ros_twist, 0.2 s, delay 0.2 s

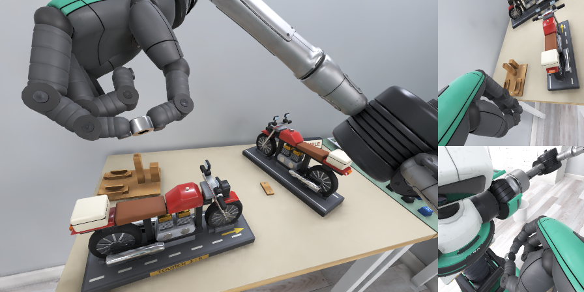R 338 -5 360, -61 -25 -75, -39 92 1, 3, tips 17 33 106, 18 59 108, 6 44 67, -10 41 60, -21 41 54. L 468 299 288, -1 -1 -100, -57 82 0, 0, tips 15 -42 124, 24 -50 126, 6 -49 124, -10 -42 60, -21 -40 54. Base. Camera 214 -24 431, 81 -24 -53, -24 -97 7

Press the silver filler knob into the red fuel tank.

right_twist: {linear: {x: 0.087, y: 0.022, z: -0.160}, angular: {x: 0.55, y: -0.50, z: 1.27}}
right_gripper: {position: 0.001}
right_thumb: {thumb_x: 0.000, thumb_y: 0.000, thumb_z: 0.000}
right_index: {index_x: 0.000, index_y: 0.000, index_z: 0.000}
right_middle: {middle_x: 0.000, middle_y: 0.000, middle_z: 0.000}
right_ring: {ring_x: 0.000, ring_y: 0.000, ring_z: 0.000}
right_little: {little_x: 0.000, little_y: 0.000, little_z: 0.000}
left_twist: {linear: {x: 0.000, y: 0.000, z: 0.000}, angular: {x: 0.00, y: 0.00, z: 0.00}}
left_gripper: {position: 0.000}
left_thumb: {thumb_x: 0.000, thumb_y: 0.000, thumb_z: 0.000}
left_index: {index_x: 0.000, index_y: 0.000, index_z: 0.000}
left_middle: {middle_x: 0.000, middle_y: 0.000, middle_z: 0.000}
left_ring: {ring_x: 0.000, ring_y: 0.000, ring_z: 0.000}
left_little: {little_x: 0.000, little_y: 0.000, little_z: 0.000}
cmd_vel: {linear: {x: 0.000, y: 0.000}, angular: {z: 0.00}}
